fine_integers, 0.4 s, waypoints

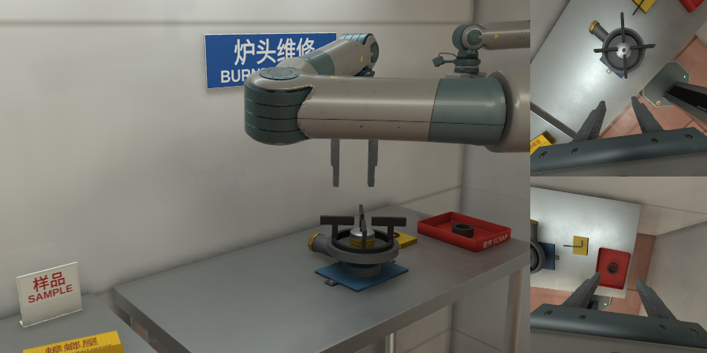R 586 -277 287, 0 0 -100, 0 -100 0, 84. L 476 272 267, 0 1 -100, -65 -76 0, 60. Base. Camera -298 1096 559, 77 -59 -24, -61 -79 -2
58586,-27710,28739,-31379,46,-36,8356,47555,27176,26687,-29404,10936,96,5977,0,0,0

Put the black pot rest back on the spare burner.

done
